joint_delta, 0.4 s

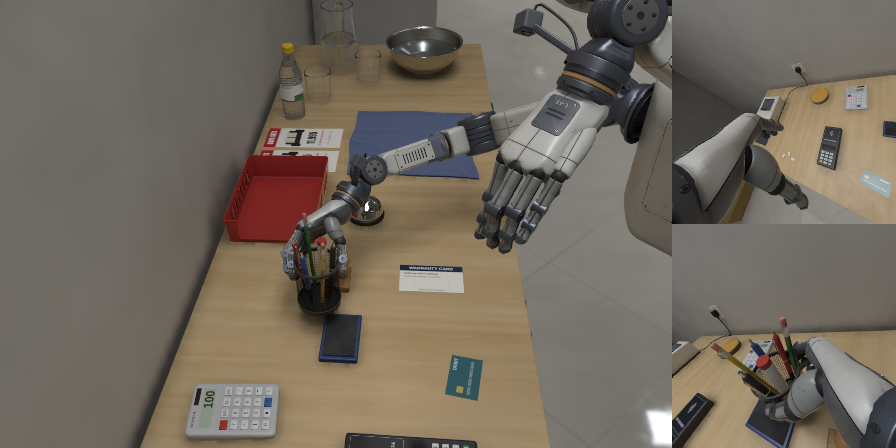R joints 17 57 -8 74 93 -33 30, 564 -395 117, 52 68 -52, 79 -61 -1, 72, tips 14 6 125, 20 92 126, 4 94 125, -13 90 121, -27 90 109. L joints 122 -2 -72 42 73 -98 43, 531 -22 448, 0 0 -100, -100 0 0, 96, tips 15 12 123, 21 -106 124, 4 -106 125, -13 -107 122, -28 -104 102. Torso joints 647. Camera 1027 299 888, -46 -63 -63, -78 63 -5

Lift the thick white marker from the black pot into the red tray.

R497497501510507492489485t501525498i501486501m500492500r500498500l500500500 L500501500501500500501500
